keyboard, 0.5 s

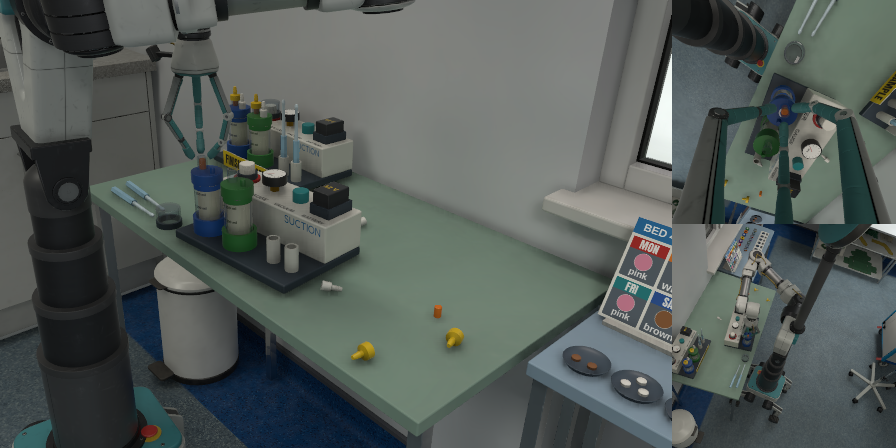R -235 415 1148, 0 100 0, 75 0 66, 27, tips 0 -20 199, 17 10 200, -17 10 200. Base. Camera 1394, 1 44 90, 100 -3 0

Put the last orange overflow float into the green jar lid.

> d75 r27 s46 e4 thumb 0 -1 1
